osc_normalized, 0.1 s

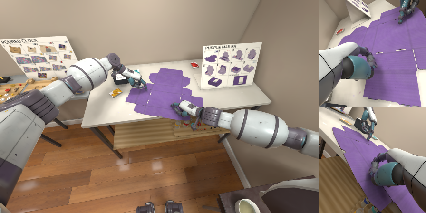R 576 -174 842, 25 16 -95, 84 45 30, 0, tips 44 96 117, 41 134 150, 7 50 81. L 794 120 876, -10 -1 -99, -21 98 1, 0, tips 45 -96 117, 39 -126 152, 8 -50 80. Base. Head -4 53. Camera 139 -5 1510, 60 -4 -80, -7 -100 0

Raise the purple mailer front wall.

[0.000, 0.000, 0.000, 0.000, 0.000, 0.000, 1.00, 0.000, 0.000, 0.000, -0.007, 0.007, -0.003, 0.000, 0.000, 0.000, 0.001, 0.044, 0.002, -0.015, -0.026, 0.109, 1.00, 0.000, 0.000, 0.000, 0.005, -0.017, -0.005, 0.000, 0.000, 0.000, 0.000, 0.000, 0.000, 0.000, 0.000]
